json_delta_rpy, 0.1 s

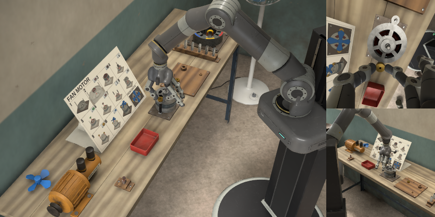R 403 -464 114, 0 0 -100, -79 61 0, 20, tips 0 -23 176, 30 97 176, 0 19 178, -30 106 171. Base. Camera 1038 910 1442, -31 -66 -68, -90 43 -1

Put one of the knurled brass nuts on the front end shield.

{"arm": {"position": {"x": 0.1, "y": 0.1, "z": -1.8}, "grip": 0.03, "thumb": {"thumb_x": 0.0, "thumb_y": -2.4, "thumb_z": 0.7}, "middle": {"middle_x": 0.0, "middle_y": 3.7, "middle_z": 1.1}}}
